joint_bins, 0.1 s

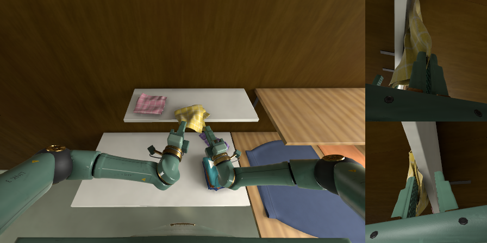R joints 50 31 -111 86 -44 -86 67, 495 -110 1138, 94 31 16, 17 0 -99, 26. L joints 53 21 -104 101 -19 -90 42, 473 -2 1201, 96 -27 0, 0 -1 100, 3. Torso joints 608. Base. Head 0 48. Camera 92 0 1645, 67 0 -74, 0 -100 0

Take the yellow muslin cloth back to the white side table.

128 127 128 127 128 129 128 59 128 128 128 128 128 128 128 0 128 128 128 128 128 128
